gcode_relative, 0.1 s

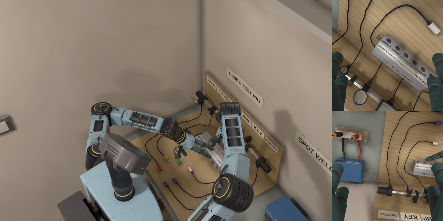R 468 -45 1202, 0 0 -100, 0 100 0, 112, tips 19 -66 131, 19 66 131, -19 66 131, -19 -66 131. L 495 164 984, 47 -24 -85, -34 84 -43, 112, tips 19 66 131, 19 -66 131, -19 -66 131, -19 66 131. Base. Camera -204 -709 2398, 38 59 -71, 80 -60 -7

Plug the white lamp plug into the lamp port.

T2 G91 G1 X-13.8 Y0.3 Z3.1 A1.8 B5.4 C2.1 S111.7
